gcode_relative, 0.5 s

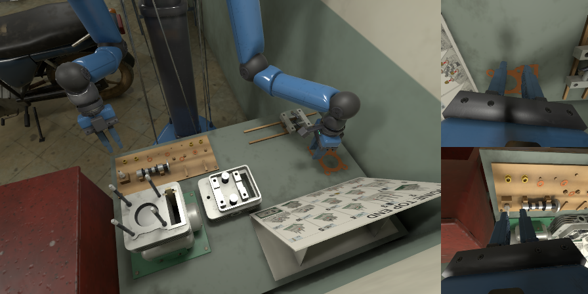R 367 -197 119, 39 16 -91, -38 92 0, 21. L 444 467 51, 3 1 -100, -99 12 -3, 30. Base. Camera 803 72 714, -54 9 -84, 15 99 1

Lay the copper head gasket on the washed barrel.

T2 G91 G1 X-17.7 Y59.4 Z-16.5 A-1.0 B1.5 C14.9 S30.0
